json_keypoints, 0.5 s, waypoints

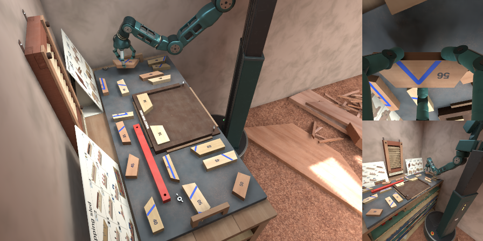R 616 79 107, 0 0 -100, -92 39 0, 67, tips 0 -39 152, 34 19 152, -42 24 153. Base. Camera 199 1278 872, 5 -69 -72, -100 -7 1
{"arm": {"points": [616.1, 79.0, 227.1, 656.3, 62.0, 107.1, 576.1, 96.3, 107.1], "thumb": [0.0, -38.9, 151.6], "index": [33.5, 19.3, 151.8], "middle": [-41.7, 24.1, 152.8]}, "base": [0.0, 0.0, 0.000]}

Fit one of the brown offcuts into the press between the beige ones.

{"arm": {"points": [525.1, 243.1, 237.8, 561.3, 241.1, 117.8, 488.9, 245.1, 117.8], "thumb": [0.0, -32.9, 150.9], "index": [24.9, 15.0, 149.8], "middle": [-24.3, 14.1, 149.5]}, "base": [0.1, 0.0, 0.000]}
